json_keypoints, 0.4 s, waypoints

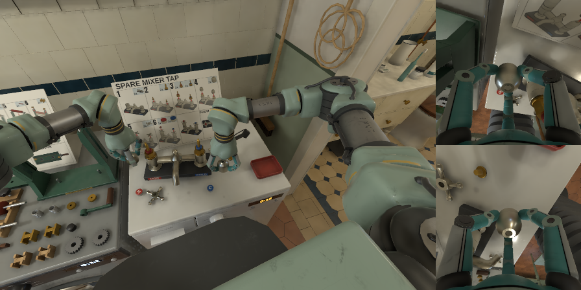R 449 -194 928, 0 0 -100, -94 34 0, 38, tips 0 -26 146, 24 14 146, -24 13 146. L 609 112 928, -1 0 -100, 65 -76 0, 38, tips 0 26 146, 24 -14 146, -23 -13 146. Base. Head -22 49. Camera 100 -31 1482, 61 -25 -75, -38 -93 0
{"right": {"points": [449.7, -194.0, 1048.1, 476.3, -204.0, 928.0, 422.0, -184.3, 928.2], "thumb": [0.0, -25.8, 146.1], "index": [23.9, 14.1, 145.9], "middle": [-23.6, 13.4, 146.0]}, "left": {"points": [609.2, 111.8, 1048.0, 627.2, 89.9, 927.9, 589.9, 133.6, 928.1], "thumb": [0.0, 25.6, 146.1], "index": [24.0, -13.9, 145.7], "middle": [-23.4, -13.4, 146.0]}, "base": [0.0, 0.0, 0.000], "head": [-0.387, 0.850]}

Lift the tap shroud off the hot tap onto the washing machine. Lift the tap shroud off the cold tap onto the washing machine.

{"right": {"points": [443.4, -200.5, 990.5, 461.9, -210.4, 870.4, 423.5, -190.5, 870.6], "thumb": [0.0, -11.6, 140.3], "index": [6.3, 3.2, 138.0], "middle": [-5.9, 2.8, 138.1]}, "left": {"points": [609.8, 115.3, 991.4, 623.6, 99.1, 871.4, 595.9, 131.5, 871.4], "thumb": [0.0, 11.0, 140.2], "index": [6.8, -4.1, 137.3], "middle": [-5.9, -2.8, 137.6]}, "head": [-0.386, 0.849]}
